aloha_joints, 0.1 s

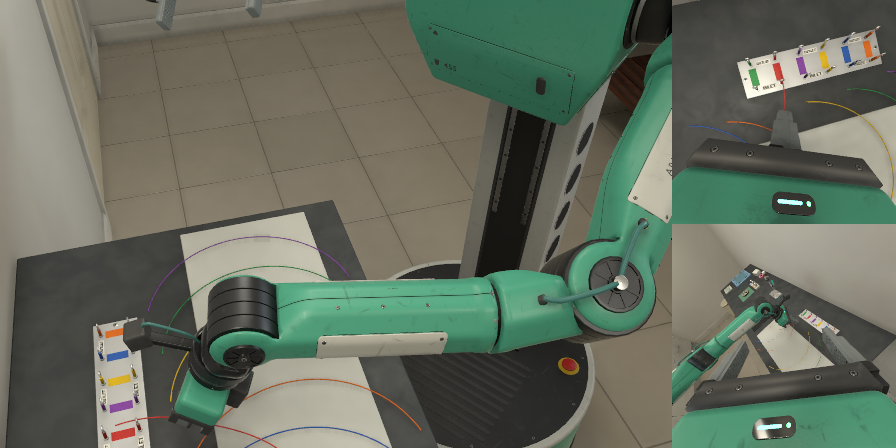R joints 53 62 -17 142 -107 80 54, 477 -227 1238, 74 45 -50, 36 -89 -27, 110. L joints 65 7 -65 60 -116 70 -16, 749 -59 886, 21 -38 -90, -88 -48 -1, 0. Torso joints 656. Camera 1003 358 1621, -58 -44 -68, -60 80 0
[1.136, 0.116, -1.138, 1.053, -2.023, 1.222, -0.271, 0.00, 0.934, 1.074, -0.292, 2.485, -1.860, 1.394, 0.940, 1.00, 0.656]

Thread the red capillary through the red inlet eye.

[1.140, 0.105, -1.138, 1.034, -2.023, 1.217, -0.279, 0.00, 0.934, 1.074, -0.292, 2.485, -1.860, 1.394, 0.940, 1.00, 0.656]
